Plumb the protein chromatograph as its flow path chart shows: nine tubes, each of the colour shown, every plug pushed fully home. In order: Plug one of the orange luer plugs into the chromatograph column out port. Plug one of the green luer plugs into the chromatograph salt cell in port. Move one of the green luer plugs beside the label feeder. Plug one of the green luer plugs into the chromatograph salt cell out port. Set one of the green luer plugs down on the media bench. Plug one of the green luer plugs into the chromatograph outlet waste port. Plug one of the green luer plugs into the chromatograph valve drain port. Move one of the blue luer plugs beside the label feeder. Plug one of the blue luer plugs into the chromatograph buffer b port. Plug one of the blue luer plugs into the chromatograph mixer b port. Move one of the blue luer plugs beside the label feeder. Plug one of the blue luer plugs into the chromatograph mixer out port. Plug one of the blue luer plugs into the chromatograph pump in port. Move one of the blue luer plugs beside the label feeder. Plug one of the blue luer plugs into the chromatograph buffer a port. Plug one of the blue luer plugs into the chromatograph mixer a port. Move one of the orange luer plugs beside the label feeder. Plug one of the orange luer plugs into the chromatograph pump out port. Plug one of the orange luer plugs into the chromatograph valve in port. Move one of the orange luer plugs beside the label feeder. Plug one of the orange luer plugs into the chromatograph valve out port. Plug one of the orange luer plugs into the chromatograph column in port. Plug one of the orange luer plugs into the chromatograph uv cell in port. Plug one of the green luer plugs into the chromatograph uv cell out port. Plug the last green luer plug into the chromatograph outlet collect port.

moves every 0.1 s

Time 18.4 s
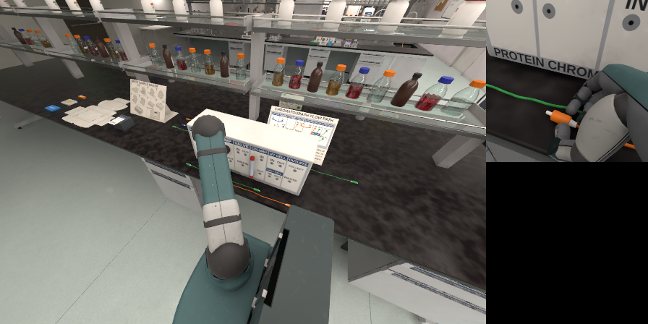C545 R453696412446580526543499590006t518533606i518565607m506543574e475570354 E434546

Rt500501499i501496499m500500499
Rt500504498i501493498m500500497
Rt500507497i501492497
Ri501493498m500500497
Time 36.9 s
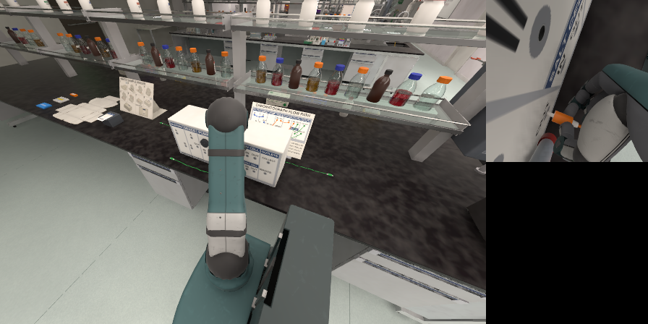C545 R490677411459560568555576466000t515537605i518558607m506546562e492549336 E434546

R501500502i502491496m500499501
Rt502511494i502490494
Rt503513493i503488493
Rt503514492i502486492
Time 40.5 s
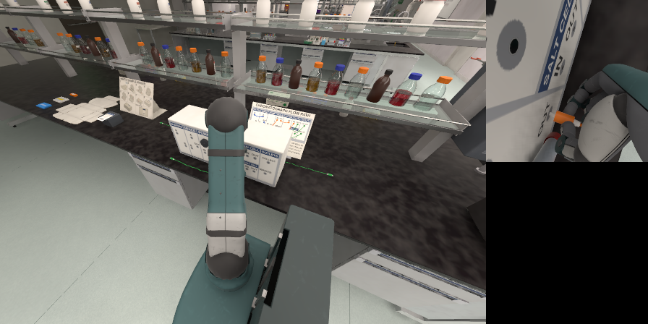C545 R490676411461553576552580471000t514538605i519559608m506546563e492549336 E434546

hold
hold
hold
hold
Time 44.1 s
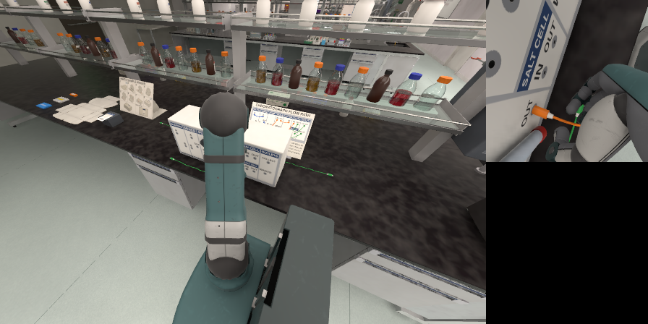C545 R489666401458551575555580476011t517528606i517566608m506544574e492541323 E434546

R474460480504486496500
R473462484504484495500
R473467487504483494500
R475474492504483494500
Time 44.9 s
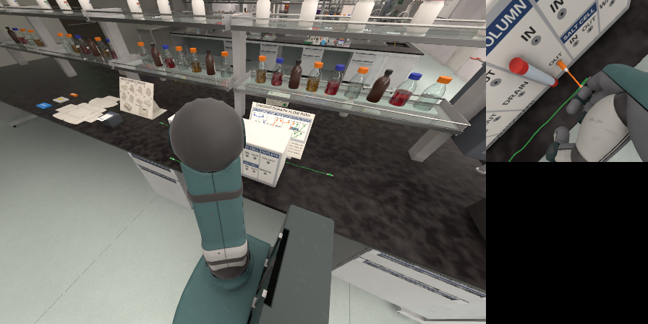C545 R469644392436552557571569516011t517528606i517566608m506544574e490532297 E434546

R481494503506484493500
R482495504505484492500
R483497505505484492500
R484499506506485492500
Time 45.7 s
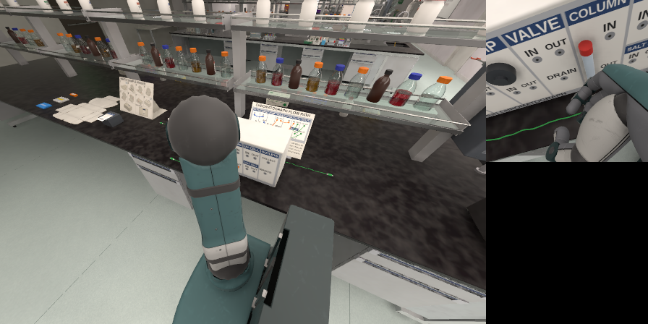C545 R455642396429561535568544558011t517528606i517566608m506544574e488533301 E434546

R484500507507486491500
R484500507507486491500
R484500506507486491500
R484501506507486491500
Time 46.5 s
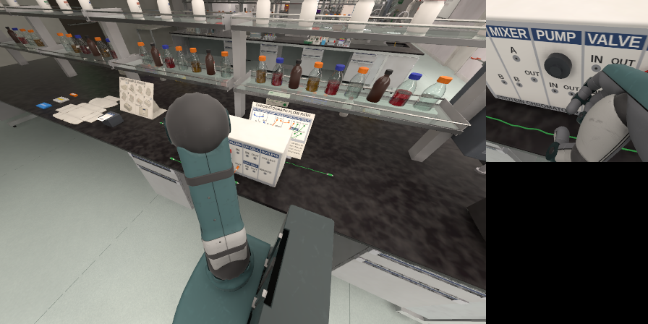C545 R443643401437575521545513589011t517528606i517566608m506544574e483535308 E434546

R485500505507488492500
R488500504506491493500
R491500503504493495500
hold
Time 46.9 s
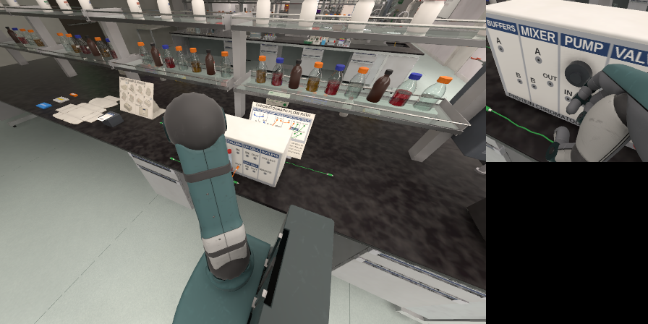C545 R438643403442580519532501595011t517528606i517566608m506544574e482536311 E434546

R498500500501499499500
hold
hold
hold
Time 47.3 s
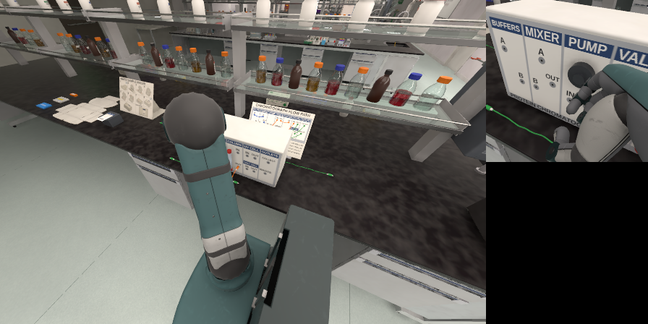C545 R437643403443580519531500595011t517528606i517566608m506544574e481536311 E434546

B507500500
B519500500
B533500499
B544500499
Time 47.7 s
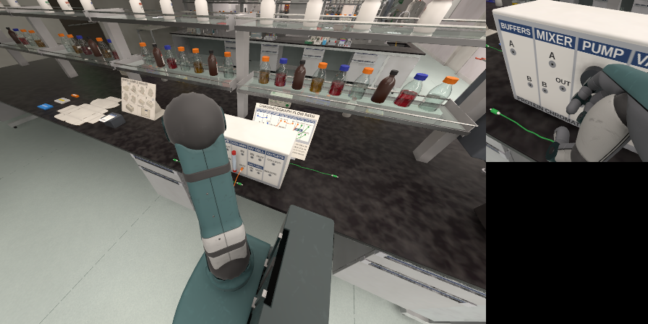C545 R437643403443580519531500595011t517528606i517566608m506544574e483536310 E434546

B553500499
B559500498
B563500498
B563500498
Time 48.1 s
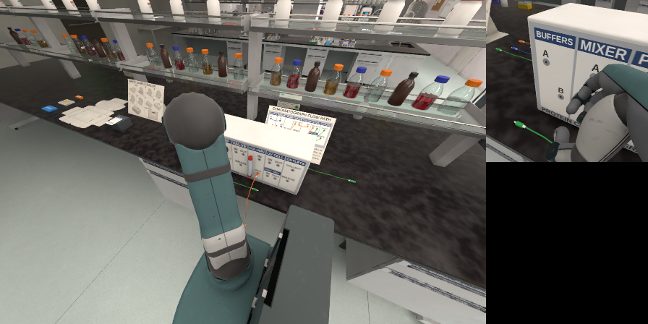C545 R437643403443580519531500595011t517528606i517566608m506544574e485536310 E434546

B560500498
B553500498
B544500499
B532500499
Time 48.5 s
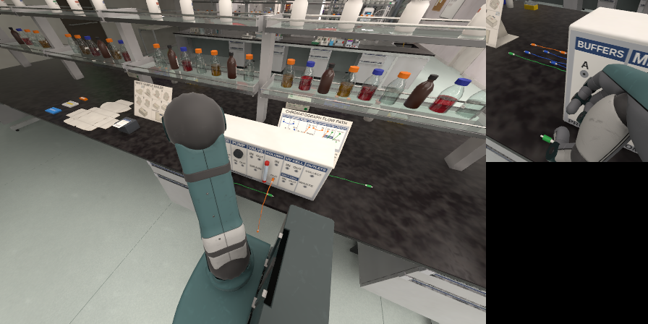C545 R438643403443580518531500595011t517528606i517566608m506544574e484536310 E434546

B519500499
hold
hold
hold
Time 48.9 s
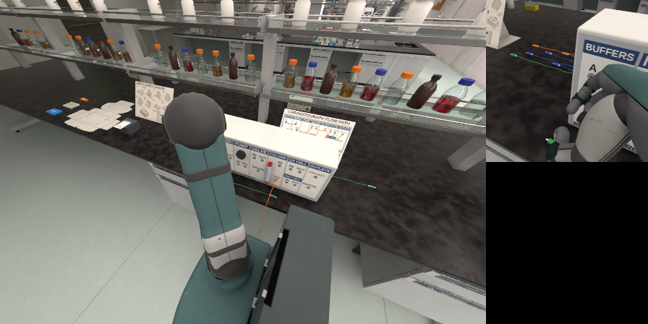C545 R437643403443580519531500595011t517528606i517566608m506544574e481536311 E434546

hold
hold
hold
R501511502
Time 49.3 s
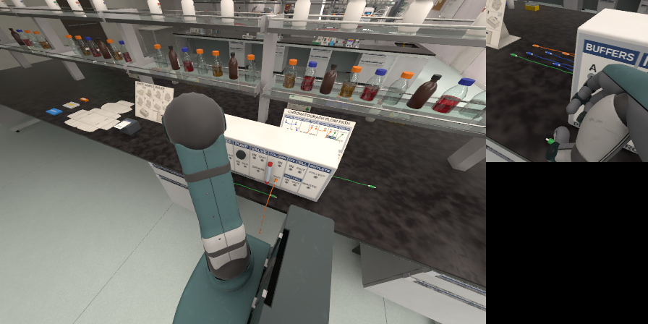C545 R437643403443580519531500595011t517528606i517566608m506544574e481536311 E434546

R500525504
R500537507
R501543509500501500500
R502547511
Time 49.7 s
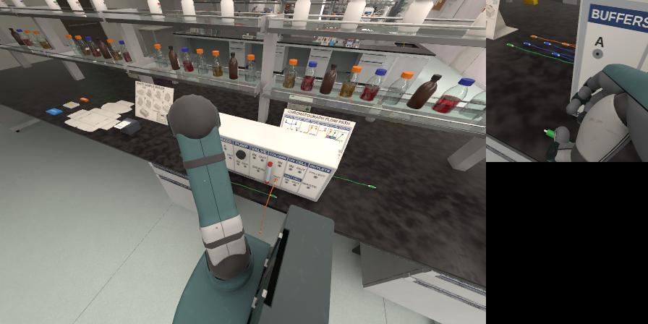C545 R437659406443580519532500595011t517528606i517566608m506544574e477543323 E434546

R502549513500501500500
R501549517500502500500
R501547520
R502542521500502500500
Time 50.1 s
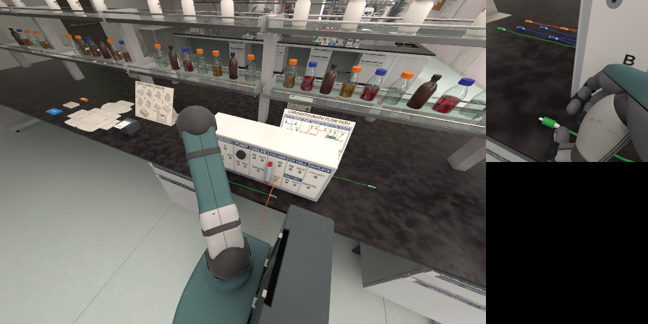C545 R437680414444580520533500594011t517528606i517566608m506544574e472557341 E434546

R502536521
R502527518501501500500
R502518514501501500500
R502509508
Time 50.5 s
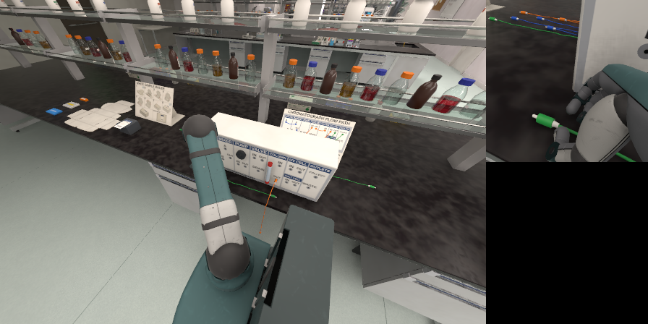C545 R438691421444580521535500594011t517528606i517566608m506544574e470568350 E434546

hold
hold
hold
R494503504500499500500
R488507508
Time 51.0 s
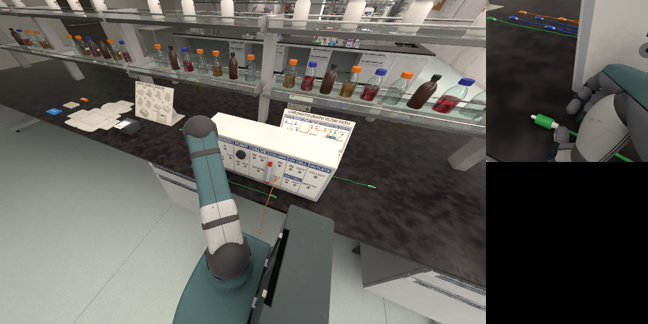C545 R437691422444580521535500594011t517528606i517566608m506544574e469570351 E434546

R487510508500498500500
R489510506
R494508503
R498507501t500505500i500495500
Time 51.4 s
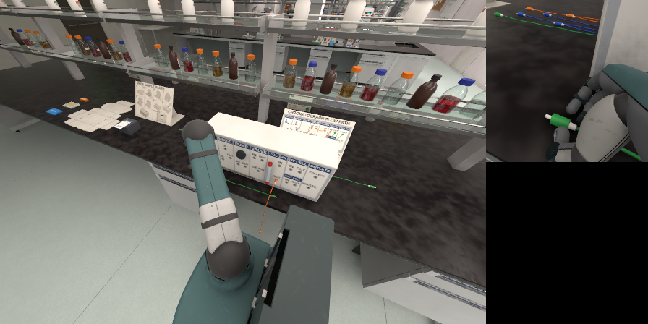C545 R433695424443580519533500595011t517528606i517566608m506544574e467574353 E434546

R499505501500500500500
R500505500i501495500
Ri501495500
hold
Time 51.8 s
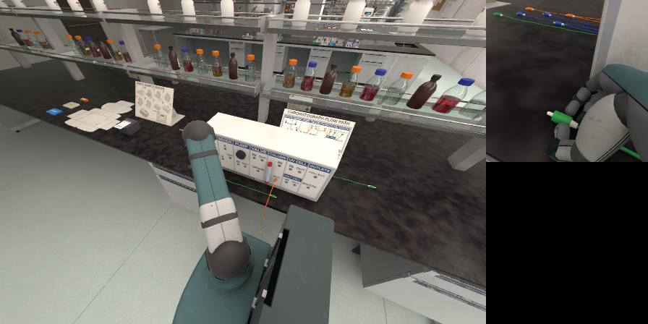C545 R432696425443580520533500595005t519532606i518562607m506544574e467575354 E434546

Rt499502500i500496500
Rt499502500i500496500
Rt499503500i500496500
Rt499500500i500499500
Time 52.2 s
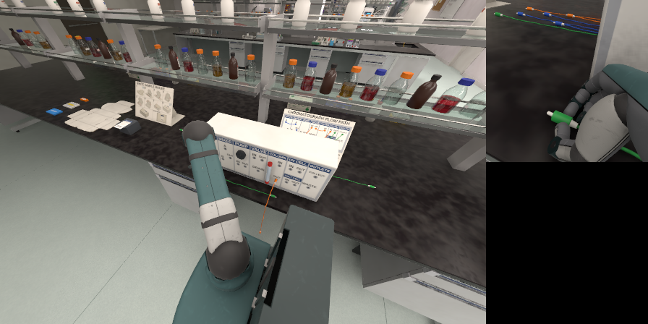C545 R432696425443580520533500595002t519533606i519559608m506544574e467575354 E434546

Rt500504498i501496498m500500498
Rt500507496i501493496m500500497
Rt500509496i501492496m500500497
Rm500500497
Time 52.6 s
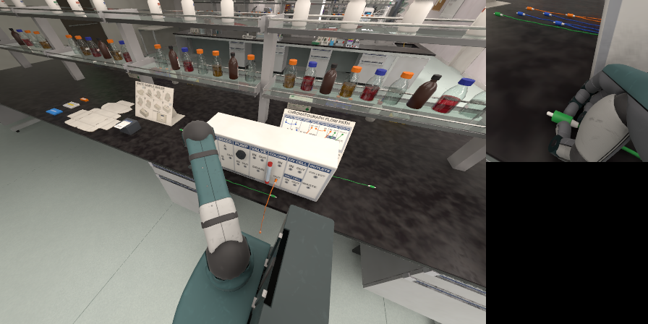C545 R432696425443580520533500595001t518535605i519558606m506544572e467575354 E434546

Rm500500497
R500502498t501509496i502491496m500500497
R501495497t501514493i503486493m500500497
R503485496500501501500t501516491i503484491m500500497
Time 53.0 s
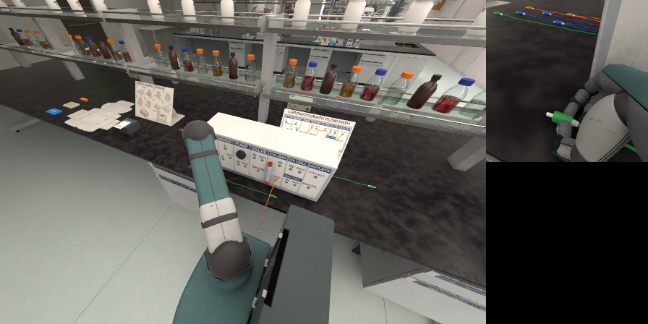C545 R433696424443580519533500595000t518535605i519558607m506544568e467574353 E434546

R506471495501503504500t502515492i503485491m500500497
R509462491501505506500t501511495i502489494m500500497
R511456488502507509500t501508497i502491496m500500497
R512454485502509512500t501510495i502490494
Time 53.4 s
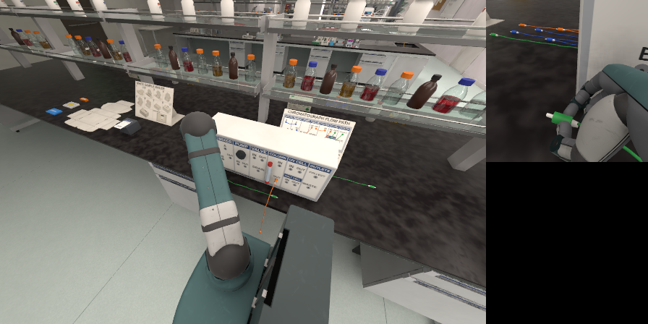C545 R435683422440576524538501593000t518535606i518557607m506544565e471562346 E434546

R513454482502510514500t502512494i503488493m500501498
R513455481502510514500t502514493i503487492
R513455482502510515500t502516491i503485490
R514454484502510515500t503517490i504484489
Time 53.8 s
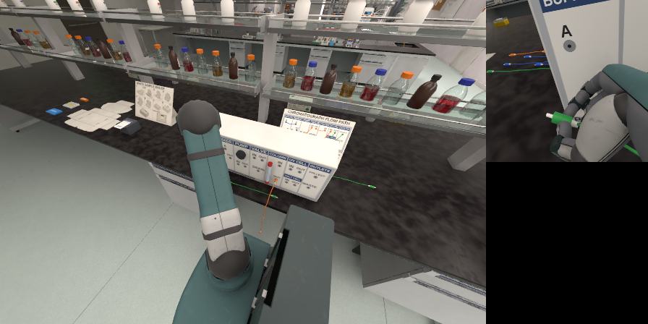C545 R442660414429560538552508585001t518535606i518557608m506545562e476549333 E434546

R515453485502510515500
R516453487502509514500t502517490
R517453489502509514500
R518454491502509514500
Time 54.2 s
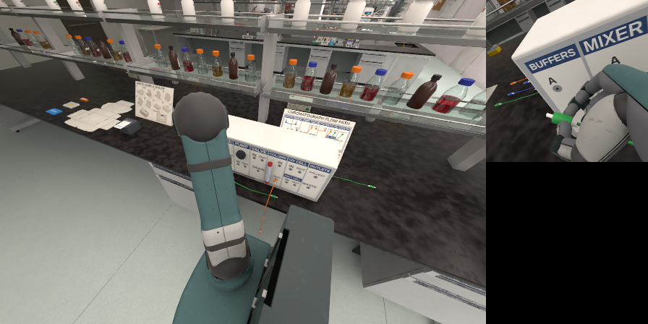C545 R449639409425543550561518577001t517535606i518557608m506545562e483538316 E434546

R519453493502509513500
R521453495502509513500
R521453496502509512500
R522454498502509512500
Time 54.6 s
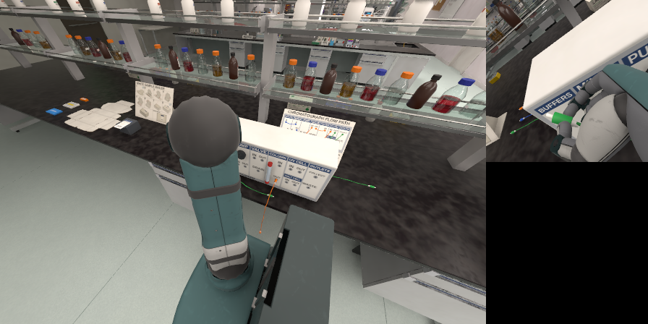C545 R457618406425527561567528569001t517535606i518557608m506545562e489532297 E434546

R522454499502509512500
R520453499502508512500
R512451498502506512500
R502451497502504512500
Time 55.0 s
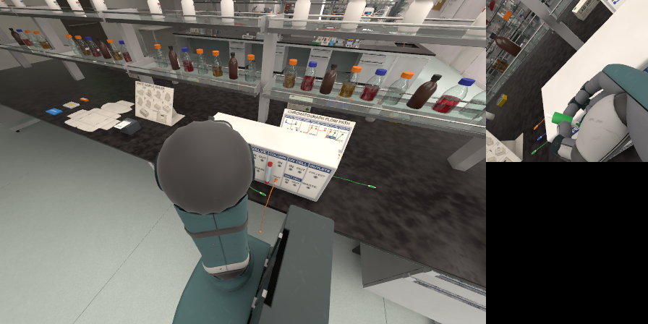C545 R465598406430512570568538562001t517535606i518557608m506545562e492531280 E434546

R487455496501500511500
R472461495500496509500
R461468495499493507500t502514493i503487492
R456473494499491506500t502510495i502490494
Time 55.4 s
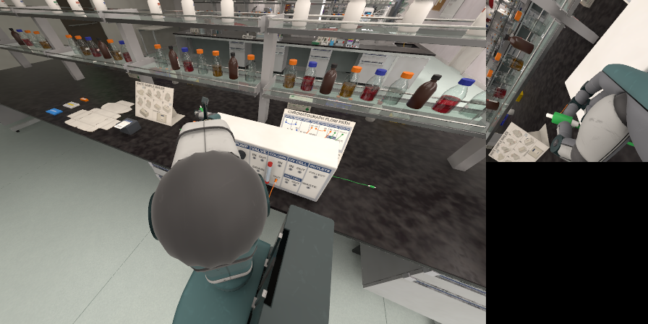C545 R455580404426502567560548565001t517535606i518557608m506545562e495532271 E434546

R453476494499490505500t502512494i502488493
R451478493499490505500t502514492i503487492
R452479493498491505500t502516491i502485490
R456480494498492505500t503517490i502483489
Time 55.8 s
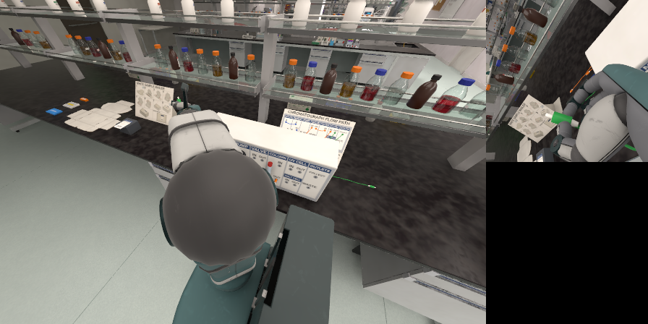C545 R436570401418497557547553570001t517536606i519557608m506545562e497532272 E434546

R464484495499493503500
R472489495499494502500
R483494497i504484489
Rt503514492i503487492
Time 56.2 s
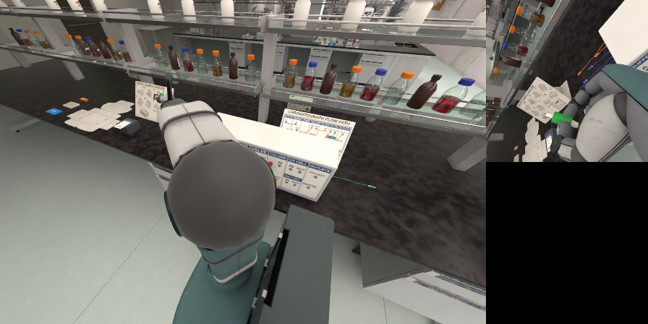C545 R425565399414495551540556573000t517535606i518557608m506545562e497532274 E434546

R498500499t502510495i502491495m500501499
Rt502508496i502493496
hold
Rm500500501
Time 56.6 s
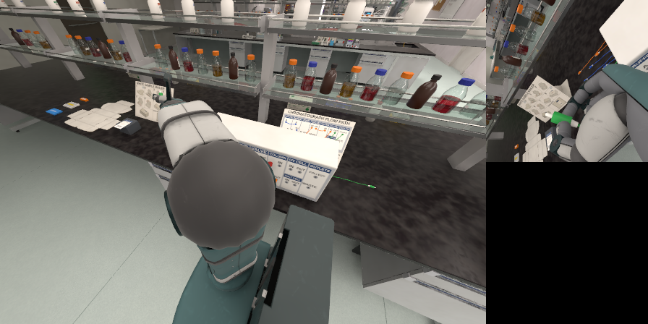C545 R424565399414495550539556573001t518535606i519557608m506546562e497532274 E434546

hold
hold
hold
hold
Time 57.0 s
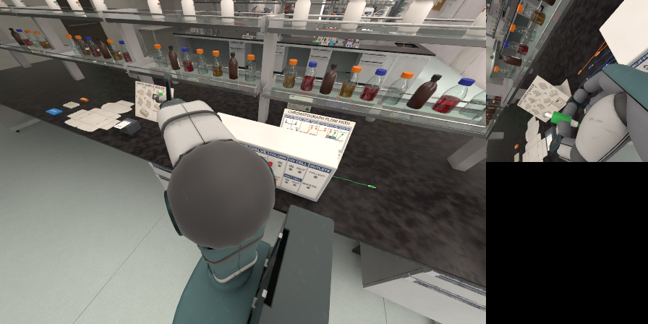C545 R424565399414495550539556573001t518535606i520557608m506546563e497532274 E434546

hold
hold
hold
hold
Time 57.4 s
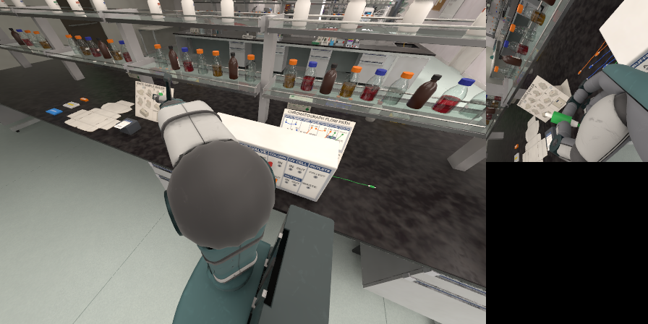C545 R424565399414495550539556573001t518535606i520557608m506546563e497532274 E434546

hold
hold
hold
hold
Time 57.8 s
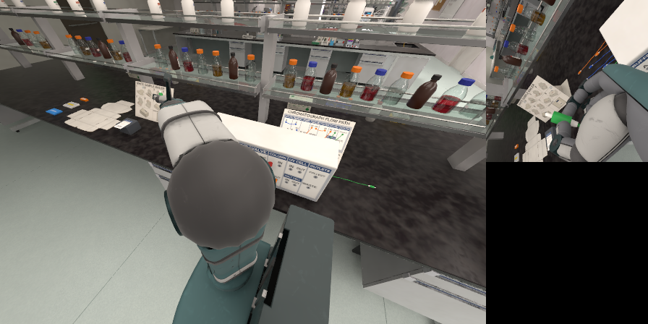C545 R424565399414495550539556573001t518535606i520557608m506546563e497532274 E434546

hold
B499500500
B493500500
B482500501
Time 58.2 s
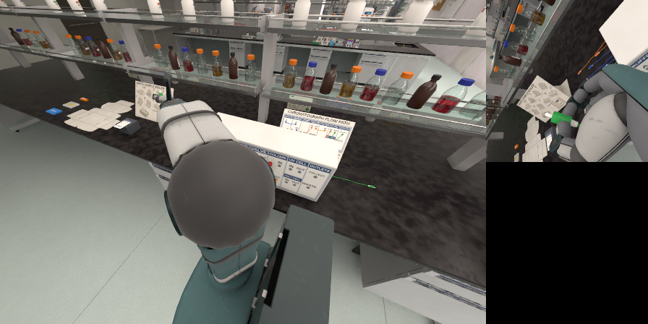C545 R424565399414495550539556573001t518535606i520557608m506546563e498532274 E434546

B469500501
B457500502
B448500502
B441500503
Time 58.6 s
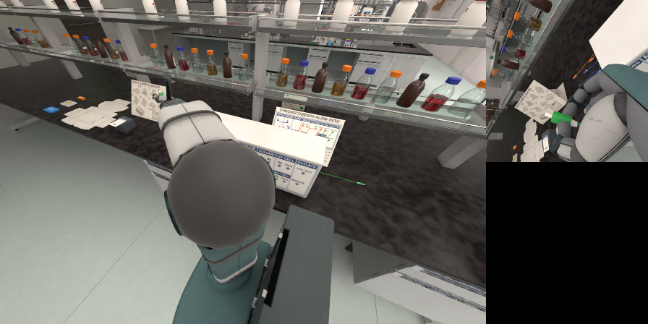C545 R424565399414495550539556573001t518535606i520557608m506546563e497532274 E434546

B437500503
B435500503
B435500503
B438500503
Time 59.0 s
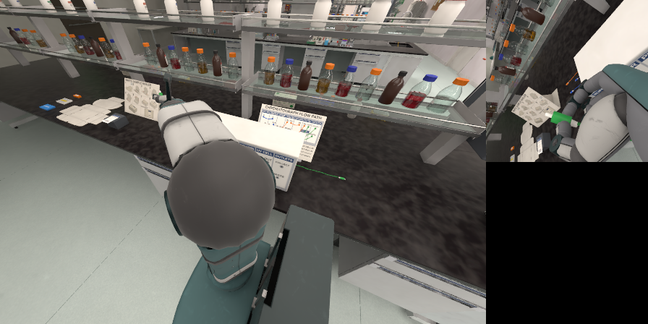C545 R424565399414495550539556573001t518535606i520557608m506546563e497532274 E434546

B444500502
B452500502
B462500502
B473500501
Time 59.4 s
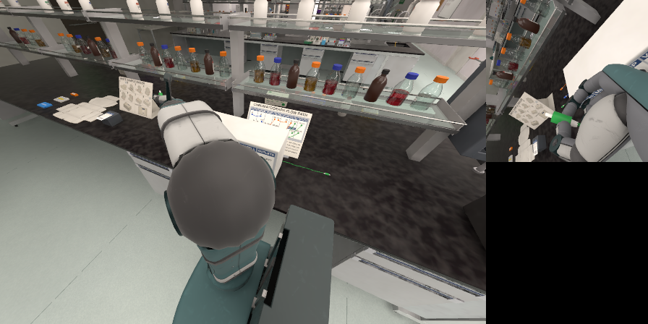C545 R424564399414495550539556573001t518535606i520557608m506546563e496532275 E434546

B486500500
hold
hold
hold
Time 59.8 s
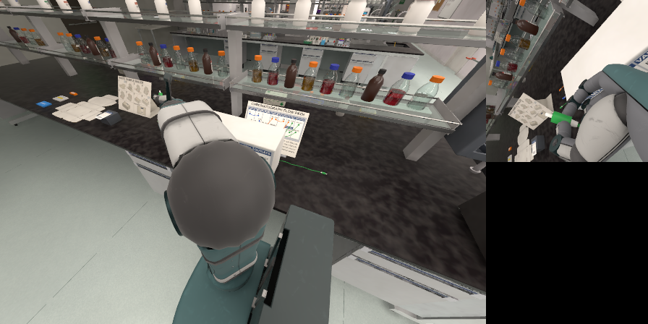C545 R424565399414495550539556573001t518535606i520557608m506546563e497532274 E434546

hold
hold
hold
hold
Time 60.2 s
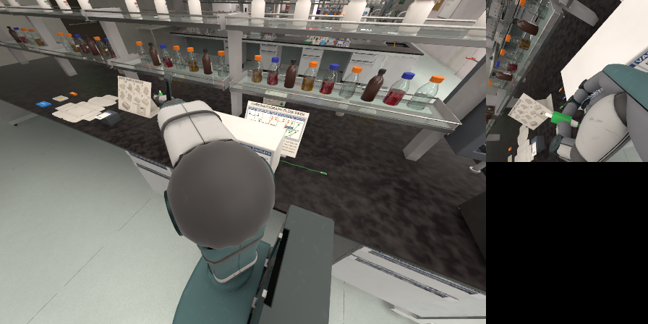C545 R424565399414495550539556573001t518535606i520557608m506546563e497532274 E434546

hold
hold
hold
hold
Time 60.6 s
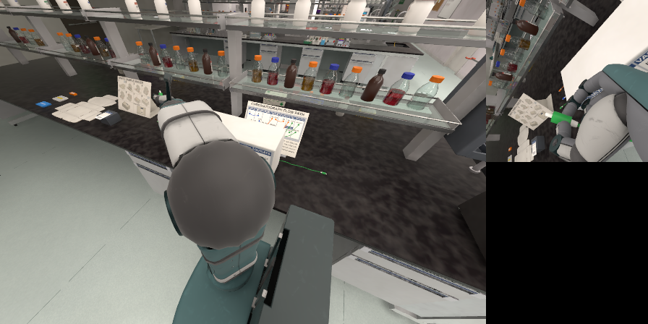C545 R424565399414495550539556573001t518535606i520557608m506546563e497532274 E434546

hold
hold
hold
hold
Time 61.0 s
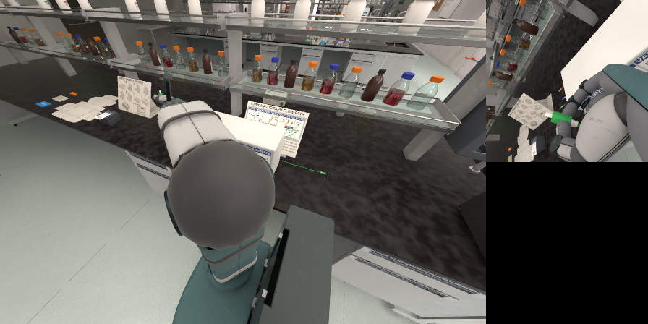C545 R424565399414495550539556573001t518535606i520557608m506546563e497532274 E434546

hold
hold
hold
Rt502508496i500492495
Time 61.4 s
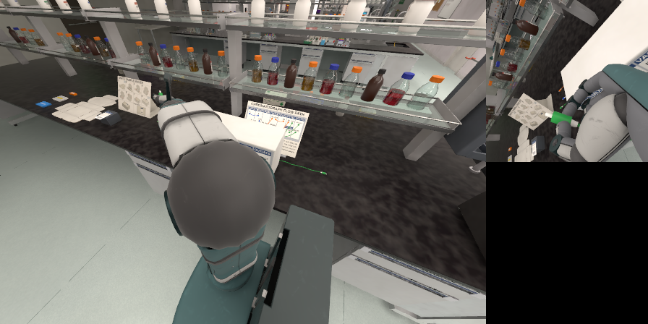C545 R424565399414495550539556573001t518535606i520557608m506546563e497532274 E434546

hold
hold
hold
hold
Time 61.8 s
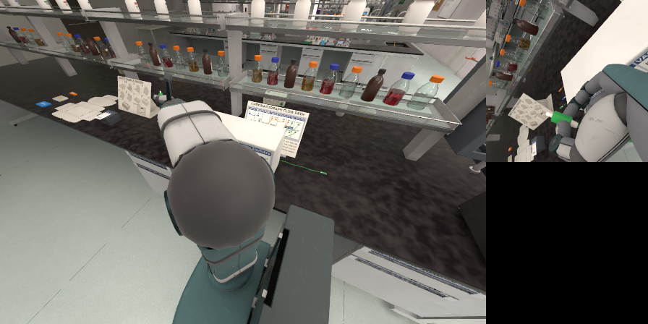C545 R424565399414495550539556573001t519535606i518557608m506546563e497532274 E434546

R506502500496502499500
R513504500491503499500
R518505503487505499500
R521506505485507498500
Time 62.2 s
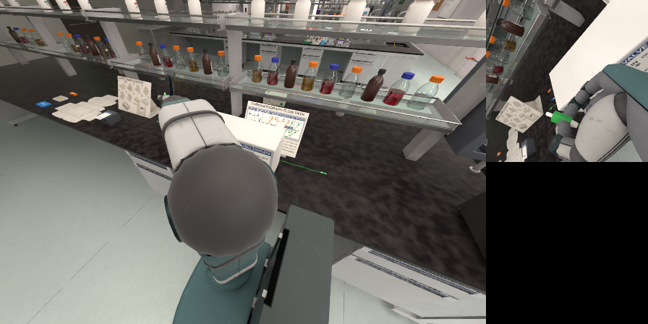C545 R427566399415500553542562567001t519535606i518557608m506546563e497532273 E434546

R525508503483508498500
R528508499483508498500t502510495i502490494
R530507496483509498500t502512494i503488493
R530508495483509498500t502514493i503487492
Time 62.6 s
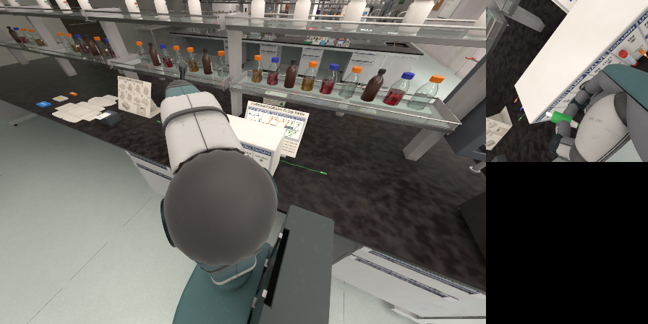C545 R440570399423518562551575541001t519535606i518557608m506546563e497532271 E434546

R530508495483510498500t502516492i503485491
R530508495484510499500t502517490i504484489
R530507495484510499500
R530507494484510499500
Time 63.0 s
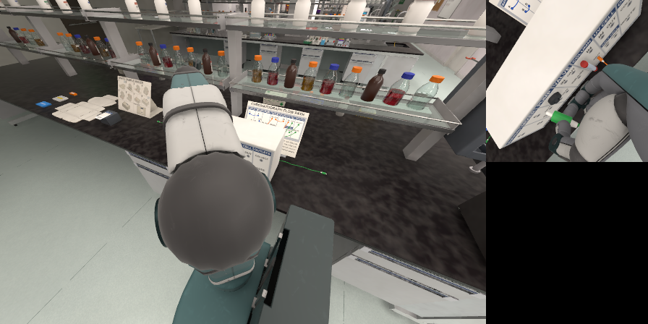C545 R452574397433535566557581515001t519536606i518557608m506546563e496532271 E434546

R530508492484511499500
R531510491484511499500
R532515489484512499500
R532522487486512499500
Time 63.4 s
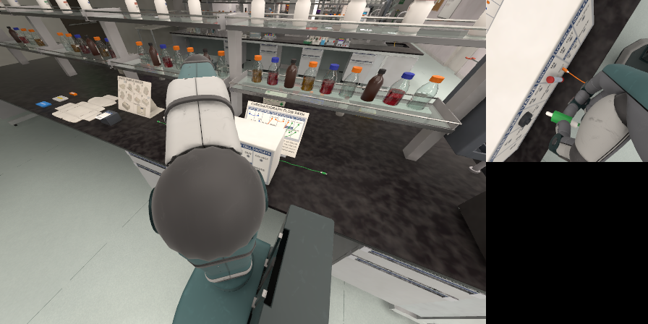C545 R465579392445551566558581486001t519536606i518557608m506546563e494532272 E434546

R529534487490510499500
R525545487494507499500
R520551490497505500500
R517553492499504500500
